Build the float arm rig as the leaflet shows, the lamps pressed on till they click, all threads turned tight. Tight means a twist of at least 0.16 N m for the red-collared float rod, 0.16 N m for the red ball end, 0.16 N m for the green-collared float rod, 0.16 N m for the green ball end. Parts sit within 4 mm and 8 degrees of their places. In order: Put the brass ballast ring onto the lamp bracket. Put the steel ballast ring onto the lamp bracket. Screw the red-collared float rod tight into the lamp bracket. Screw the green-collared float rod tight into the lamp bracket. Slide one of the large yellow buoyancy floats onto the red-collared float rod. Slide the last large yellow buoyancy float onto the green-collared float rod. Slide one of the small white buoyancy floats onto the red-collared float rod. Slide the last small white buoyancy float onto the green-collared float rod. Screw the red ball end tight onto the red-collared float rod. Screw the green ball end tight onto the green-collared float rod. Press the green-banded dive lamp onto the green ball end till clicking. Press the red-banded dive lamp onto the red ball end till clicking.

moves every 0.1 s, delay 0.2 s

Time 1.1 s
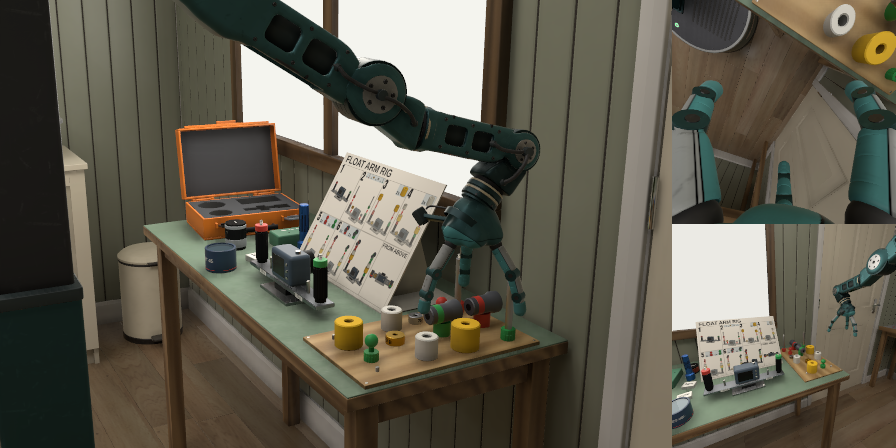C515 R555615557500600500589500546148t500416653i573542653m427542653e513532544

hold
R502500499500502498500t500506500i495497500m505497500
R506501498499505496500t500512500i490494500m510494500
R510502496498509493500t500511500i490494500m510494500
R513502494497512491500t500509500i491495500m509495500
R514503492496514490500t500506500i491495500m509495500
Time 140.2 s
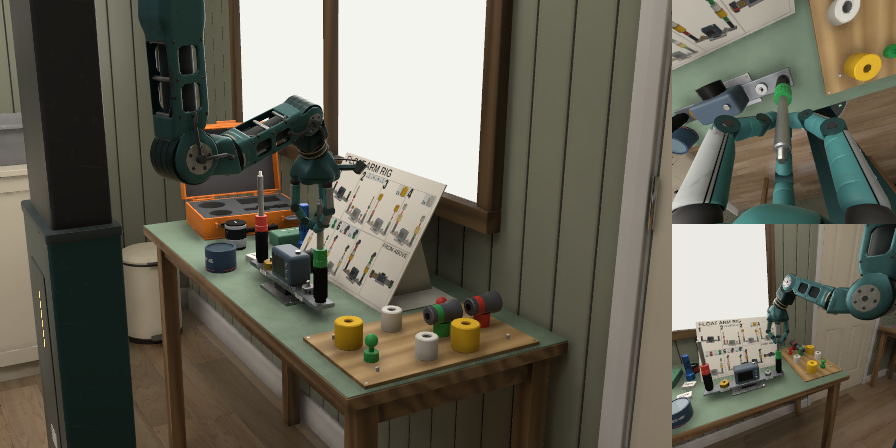C515 R491611648498600500459499409000t500486649i509505649m500500646e439563586

R512498500500503498500t500499500i499500500m499500500
R512498500500494499500t500498500i501500500m499501500
R511499500500486499500
R510499500500469499500m501500499
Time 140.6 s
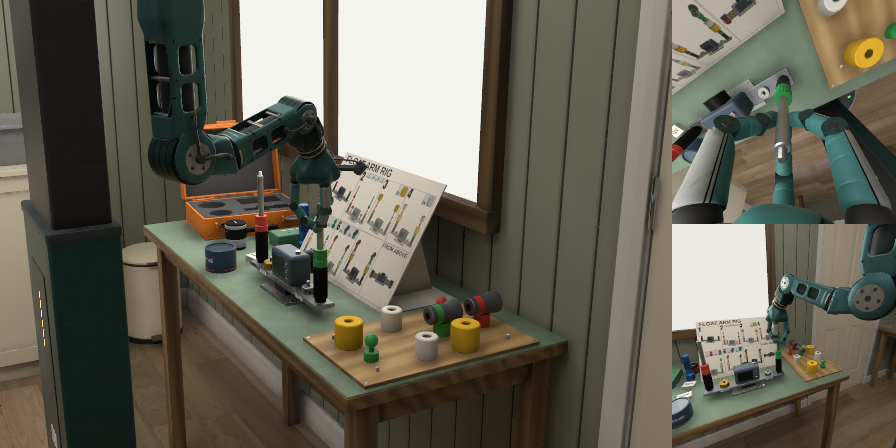C515 R491611649499600500452499412005t500484650i511506651m497502647e439563586

R506500500500453499500
R504500501501444500500m506496497
R503500501501442500500m508495496
R503500501501442500500t500502499i497498498m509495495
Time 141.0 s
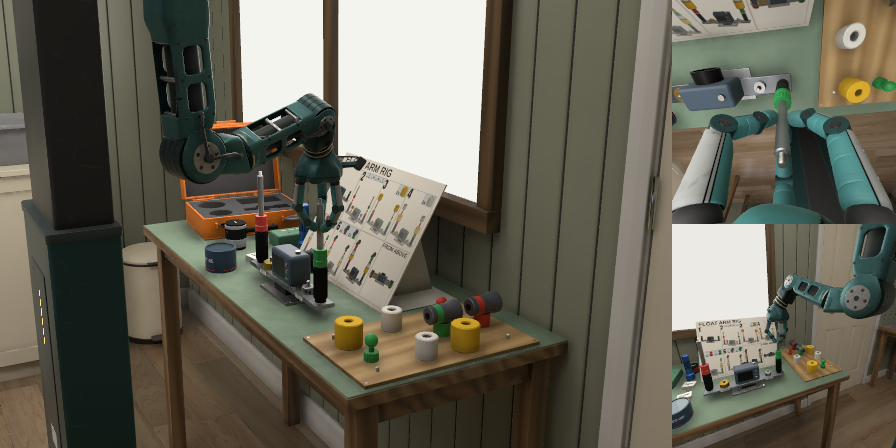C515 R493611648500600499509499400010t500483650i512507651m492505650e444563590

R503500502500444500500t500501500i494497497m505497498
R502499503500457501500t500515493i478487485m519489486
R501499503500474501500t500528482i465480468m532482469
R500499503501493501500t500531478i462478462m536479461
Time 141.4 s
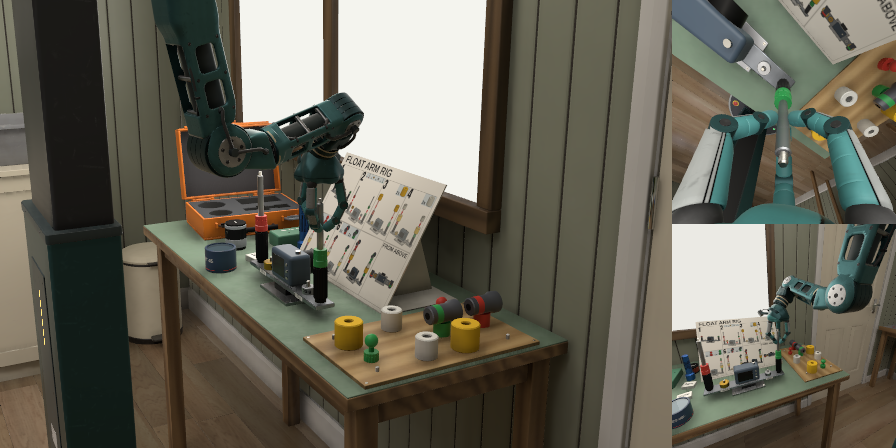C515 R494611648500600499574499433008t500484650i511506650m493504650e454562598

R500499503501510500500m535480462
R500499504501528500500m534480464
R500499504500541500500i463478463m533481464
R500499504500548500500
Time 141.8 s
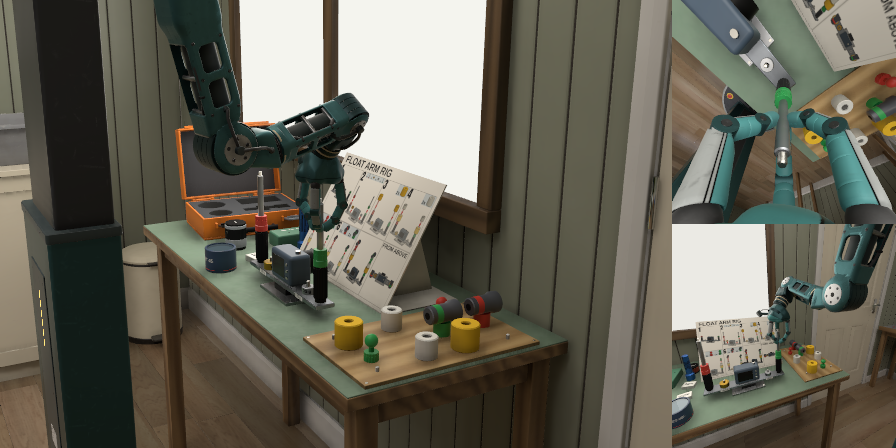C515 R493611648500600499566500425005t500485649i510506650m495503649e453562596

R501499505501550499500
R503499506501551498500i464479464m530482468
R506498507501548498500m527484471
R509498506501537498500i467480466m528484468
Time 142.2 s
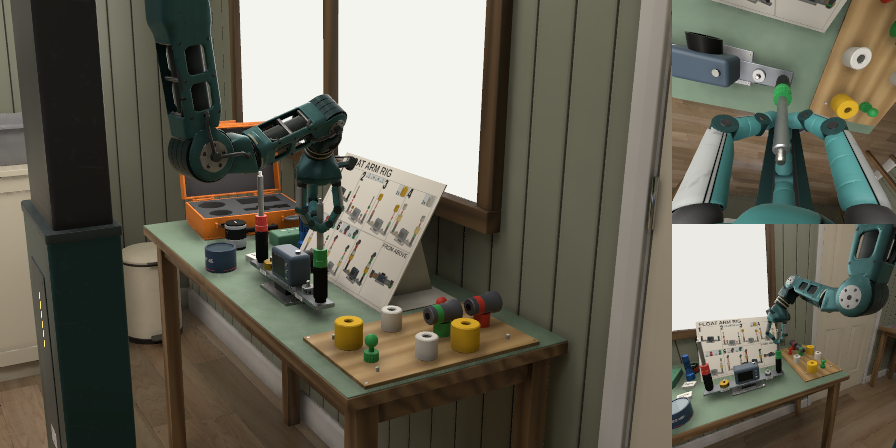C515 R491611647498600499502499400000t500486649i508505649m500500646e443563589

R511498504502524498500t500528481i464479464m529483467
R512497503502513498500
hold
hold
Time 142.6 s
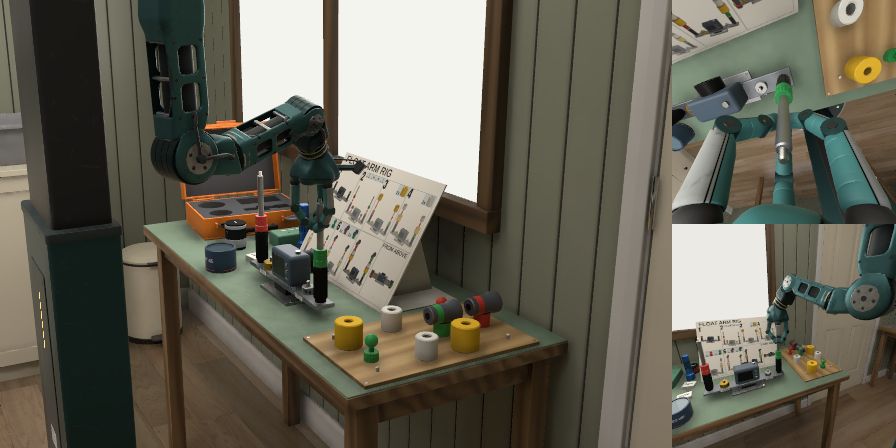C515 R490611648498600500466499406000t500489648i508505649m500500646e440563587

R513497501500511498500
R513497501500520498500
R513498501500515497500t500520487i471484476m521488479
R513498499501504498500t500505498i490494494m502499497
